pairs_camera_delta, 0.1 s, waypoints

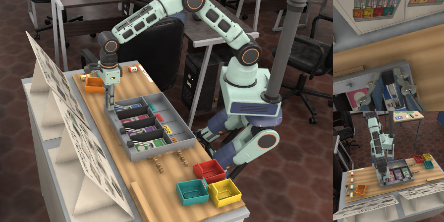R -233 -31 1712, -7 80 60, -42 -57 71, 21. Base. Camera 1103, 7 -80 -60

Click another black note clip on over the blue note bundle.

position x=-1 y=+11 z=+8 grip=-9 | base forward=+0 left=+0 turn_left=+0.0
